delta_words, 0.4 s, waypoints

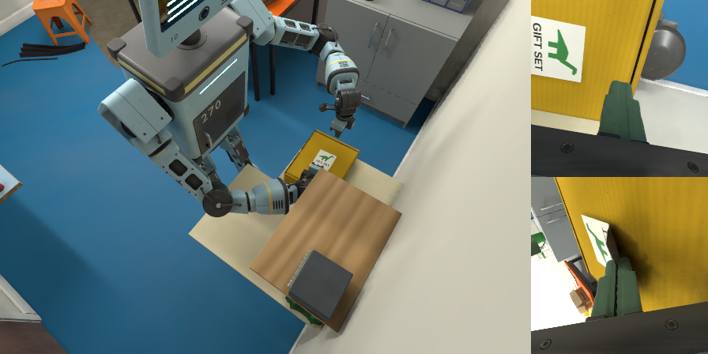R 181 1087 602, 36 56 75, -25 83 -50, 0. L 265 1029 730, 0 100 -1, 56 1 83, 0. Base. Camera 1936, -3 89 46, 100 3 0

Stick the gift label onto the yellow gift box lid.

R right 0 tipaway 0 close 1 L left 18 down 24 near 26 B500500500
